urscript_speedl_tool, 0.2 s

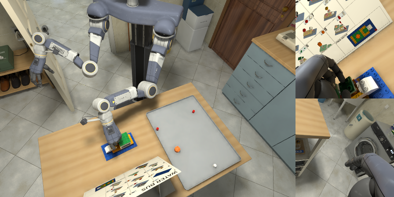R -595 804 700, 0 100 0, -36 0 -93, 96, tips 15 -12 123, 21 106 124, 4 106 125, -13 107 122, -28 104 102. L -159 897 331, 1 100 -1, -44 1 90, 8, tips 17 -31 107, 18 -63 108, 7 -45 63, -10 -43 56, -22 -42 51. Base. Camera 1845, 3 82 58, 100 -4 0

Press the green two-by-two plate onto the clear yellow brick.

speedl(in_tool([0.000, 0.000, 0.000, 0.00, 0.00, 0.00]), a=5) # right
rq_move(0) # right
set_thumb([0.000, 0.000, 0.000]) # right
set_index([0.000, 0.000, 0.000]) # right
set_middle([0.000, 0.000, 0.000]) # right
set_ring([0.000, 0.000, 0.000]) # right
set_little([0.000, 0.000, 0.000]) # right
speedl(in_tool([-0.001, 0.000, 0.009, 0.00, 0.00, 0.00]), a=5) # left
rq_move(255) # left
set_thumb([0.000, 0.000, 0.000]) # left
set_index([0.000, 0.000, 0.000]) # left
set_middle([0.000, 0.000, 0.000]) # left
set_ring([0.000, 0.000, 0.000]) # left
set_little([0.000, 0.000, 0.000]) # left
set_base([0.000, 0.000, 0.00])
